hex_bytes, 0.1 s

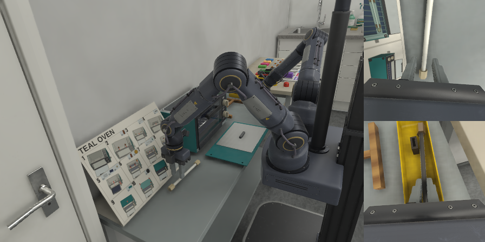R 444 673 1638, -47 77 44, 69 0 73, 9. L -73 652 825, 0 100 0, 81 0 -59, 32. Base. Camera 667, -4 45 89, 100 9 0

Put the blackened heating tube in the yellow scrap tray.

7FA7FF805800800800C70800800800800800800B60800800800
